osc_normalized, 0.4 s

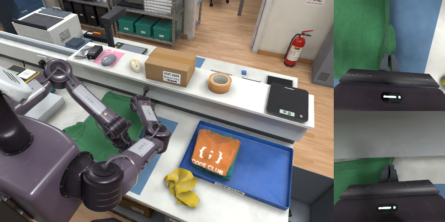R 737 -7 27, 71 3 -71, 5 -100 1, 4. L 413 -67 35, 33 2 -94, 7 -100 1, 6. Base. Camera -108 -491 975, 64 28 -72, 40 -92 -1

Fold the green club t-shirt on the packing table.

[-0.007, 0.055, 0.128, -0.026, -0.001, 0.002, 0.89, -0.004, 0.112, 0.223, -0.029, 0.022, 0.000, 0.89, 0.000, 0.000, 0.000]
